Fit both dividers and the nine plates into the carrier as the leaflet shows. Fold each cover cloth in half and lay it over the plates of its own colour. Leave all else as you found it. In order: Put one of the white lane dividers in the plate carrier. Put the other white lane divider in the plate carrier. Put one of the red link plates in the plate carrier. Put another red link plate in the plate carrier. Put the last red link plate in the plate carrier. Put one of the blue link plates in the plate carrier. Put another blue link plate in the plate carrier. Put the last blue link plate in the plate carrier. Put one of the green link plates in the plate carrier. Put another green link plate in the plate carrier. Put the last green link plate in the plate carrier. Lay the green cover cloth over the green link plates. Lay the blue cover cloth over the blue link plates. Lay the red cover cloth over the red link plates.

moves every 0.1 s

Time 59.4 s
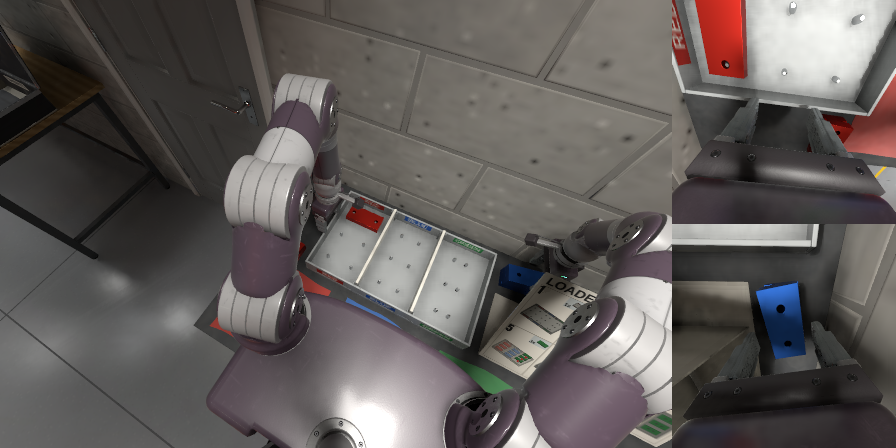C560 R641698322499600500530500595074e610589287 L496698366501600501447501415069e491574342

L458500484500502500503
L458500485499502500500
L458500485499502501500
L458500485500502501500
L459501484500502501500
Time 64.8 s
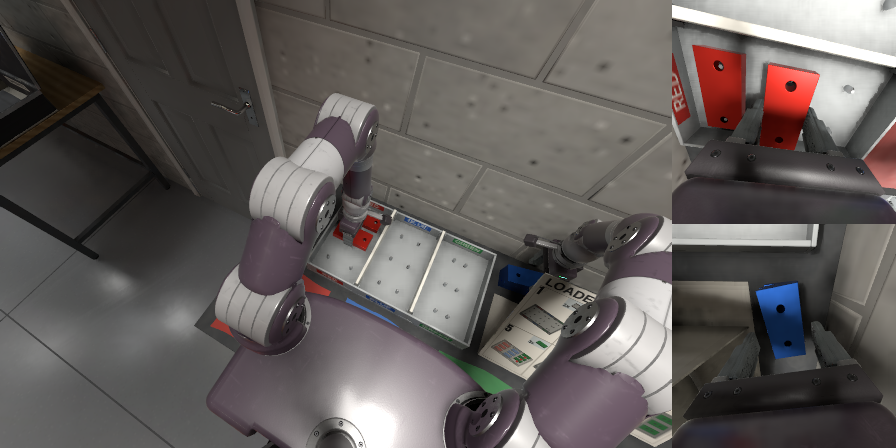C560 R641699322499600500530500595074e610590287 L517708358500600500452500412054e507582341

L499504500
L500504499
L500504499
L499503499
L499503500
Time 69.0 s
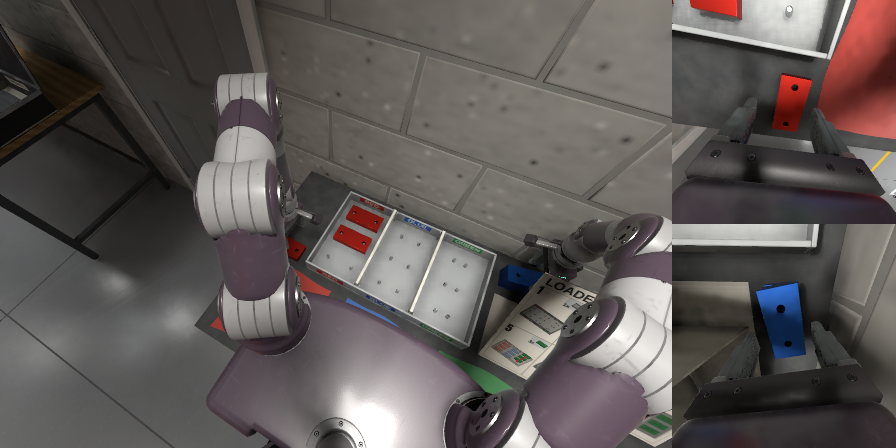C560 R641699322499600500530500595074e610590287 L469700355500600500450501413074e469573342

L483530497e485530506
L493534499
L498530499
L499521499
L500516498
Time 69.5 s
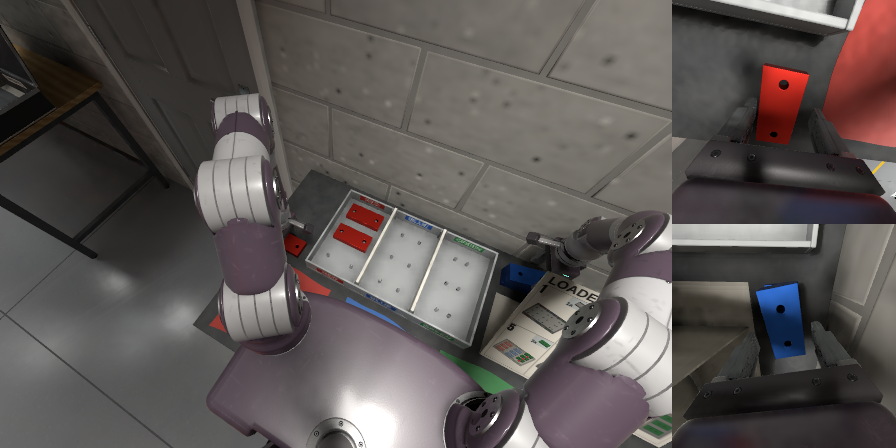C560 R641696322499600500530500595074e610588287 L464712355500600500450500413074e465585345

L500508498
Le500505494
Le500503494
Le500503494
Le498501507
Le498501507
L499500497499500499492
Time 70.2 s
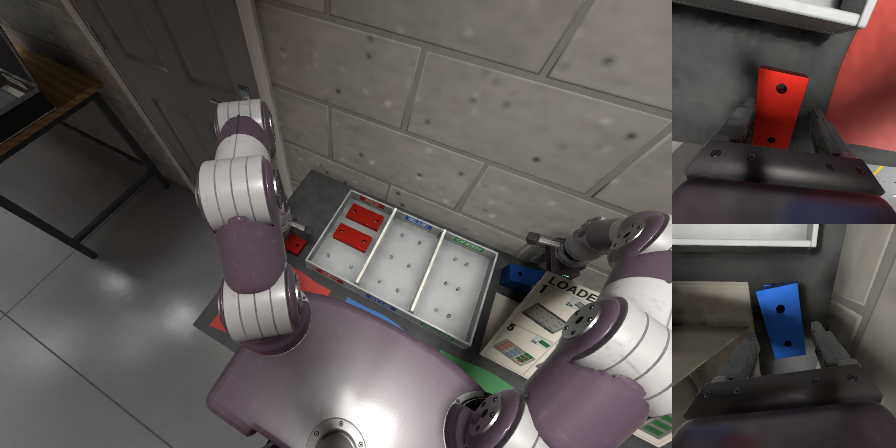C560 R641696322499600500530500595074e609588287 L464714355500600501450501414074e465587345

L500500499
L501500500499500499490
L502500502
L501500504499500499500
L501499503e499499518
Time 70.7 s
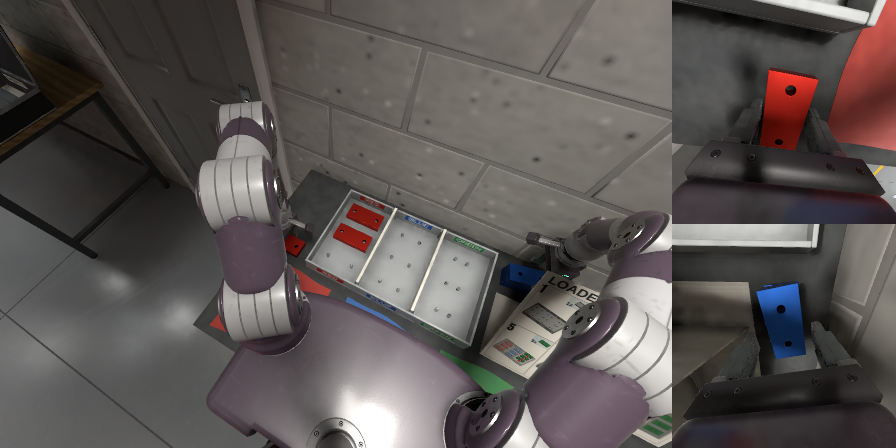C560 R641696322499600500530500595074e610588287 L465715357501600499450499414059e466588345

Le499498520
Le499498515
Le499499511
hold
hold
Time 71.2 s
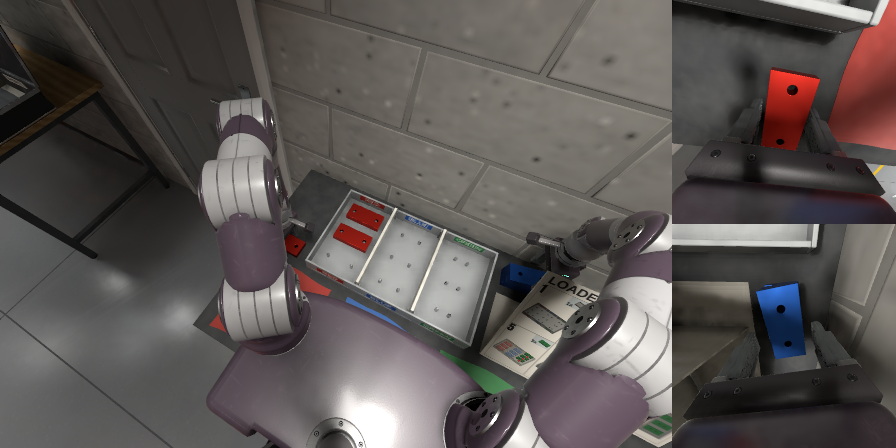C560 R641696322499600500530500595074e610588287 L465715357500600499450499414060e465587347

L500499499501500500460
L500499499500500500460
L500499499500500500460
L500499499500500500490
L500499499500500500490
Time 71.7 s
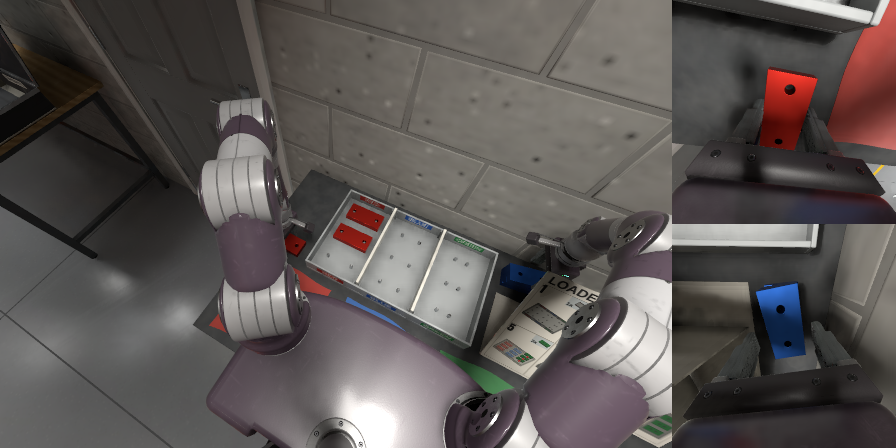C560 R641696322499600500530500595074e610588287 L465715357500600499450499414054e465587347

L500499499500500500490
hold
hold
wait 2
L500495498
L500491498
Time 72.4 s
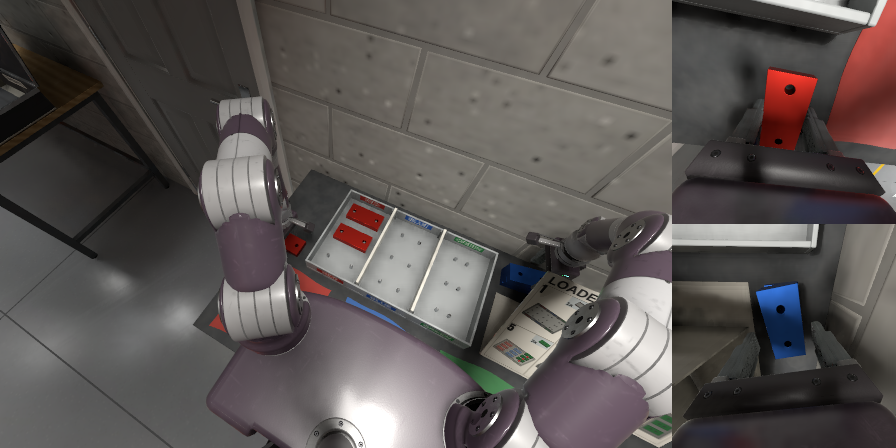C560 R641696322499600500530500595074e610588287 L465714357500600499450499414054e466587347

L500485499
L500481498
L500474499
L500471498
L501470498
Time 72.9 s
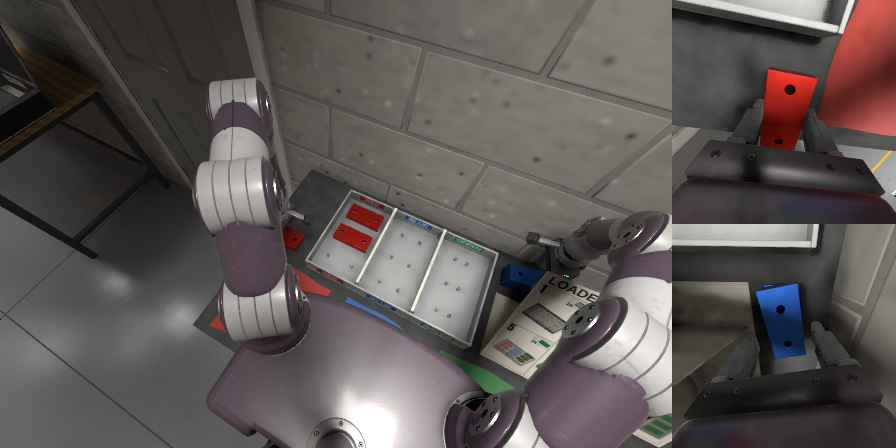C560 R641696322499600500530500595074e610588287 L465702356500600499450499414054e466577344

L503472497
L510479495
L519487491
L524494489
L526497488500500500500
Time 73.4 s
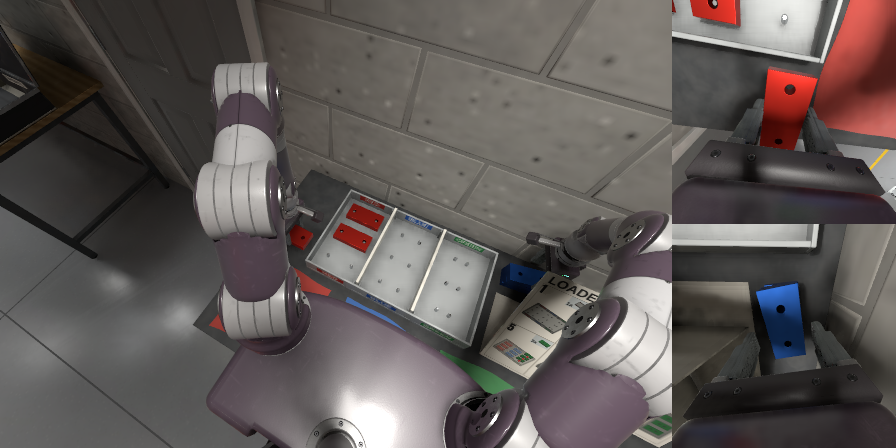C560 R641696322499600500530500595074e610588287 L473695353500600499450499414054e472568340

L527498488
L527498488
L526498488501499500500
L526498489
L527498489
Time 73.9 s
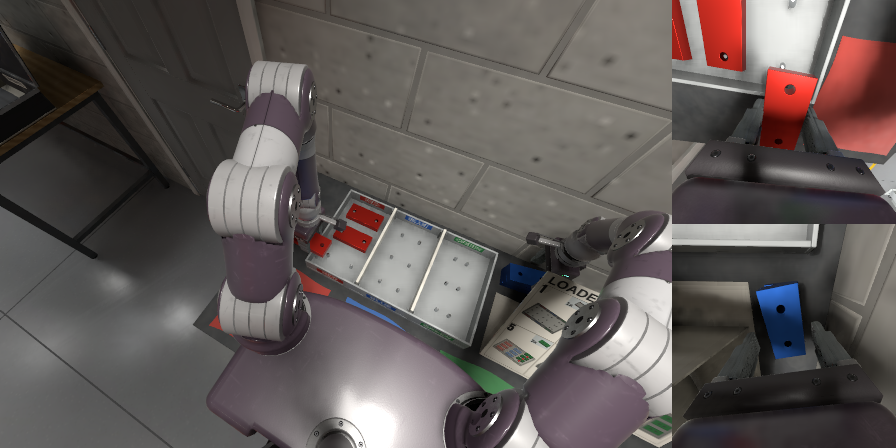C560 R641696322499600500530500595074e609588287 L487695347500600500451500413054e484567339

L527498489
L527498489
L526498489
L526498489500499499500
L526498490
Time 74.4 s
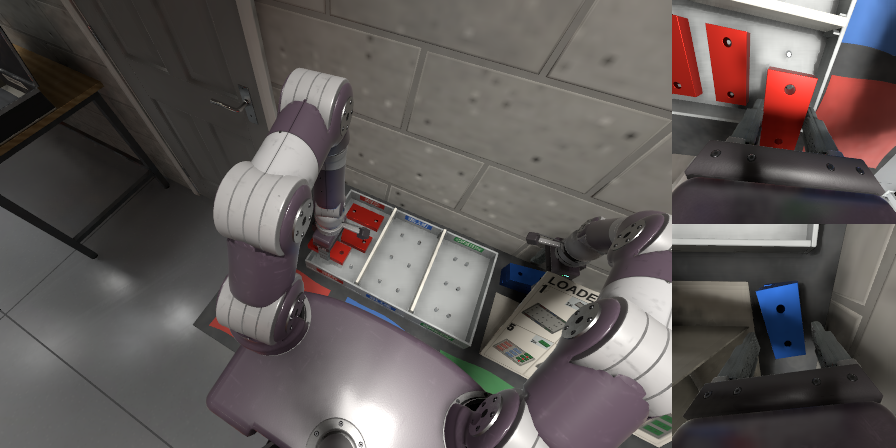C560 R641696322499600500530500595074e609588287 L501695341500600500451500413054e496567333

L522501491
L516504494
L508507497
L502507499
L499504499
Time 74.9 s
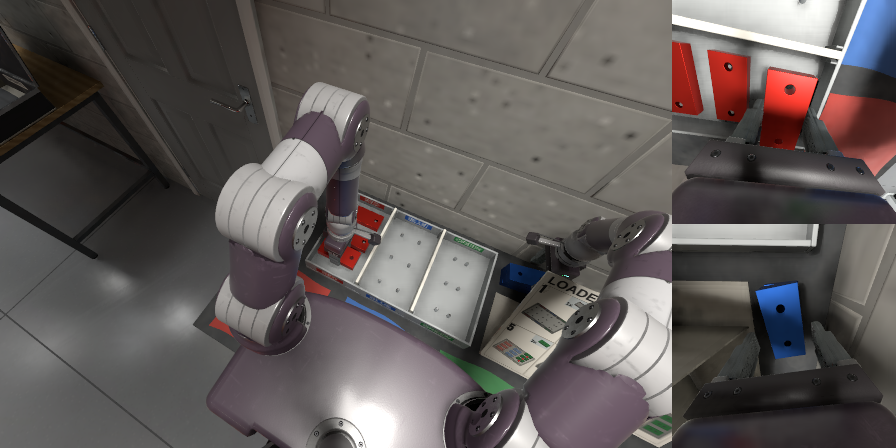C560 R641696322499600500530500595074e609588287 L507698339500600500451500413054e501570330

hold
hold
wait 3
L499499499
hold
L499500499
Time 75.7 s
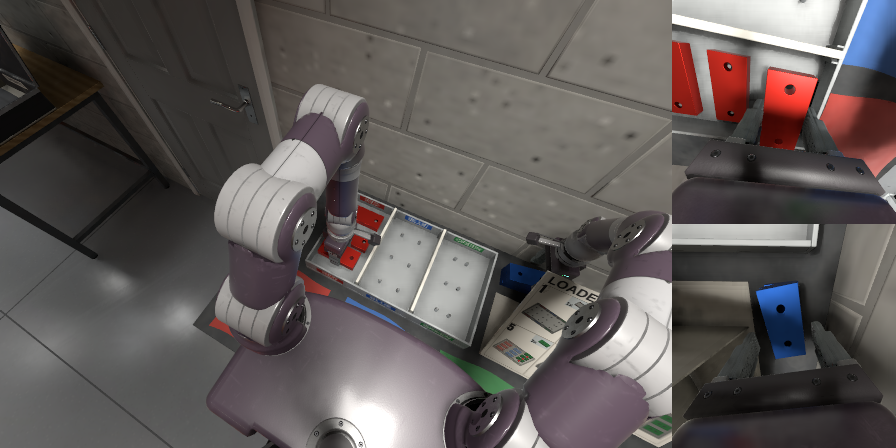C560 R641696322499600500530500595074e609588287 L507698339500600500451500413054e501571330

L500501499
Re500502500 L500501499e501502501
Re499502500 L499501499e501502502
Re499502500 L499501499e500503501
Re500502500 L499502499e500503501
